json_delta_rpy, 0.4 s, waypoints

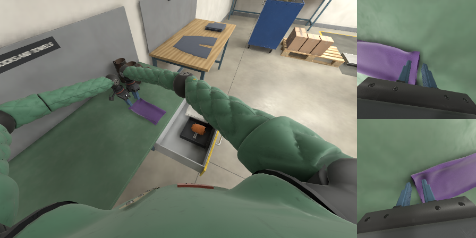R 881 229 229, -20 -9 -98, -66 -72 20, 28. L 817 281 230, -7 -20 -98, 70 69 -20, 28. Base. Head -8 54. Camera 140 -3 917, 57 -9 -81, -14 -99 1

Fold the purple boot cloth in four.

{"right": {"position": {"x": -5.0, "y": -6.1, "z": 35.8}, "rotation": {"roll": 6.5, "pitch": -6.0, "yaw": -1.4}}, "left": {"position": {"x": -4.7, "y": -5.8, "z": 34.8}, "rotation": {"roll": 5.9, "pitch": -5.5, "yaw": 0.7}}}
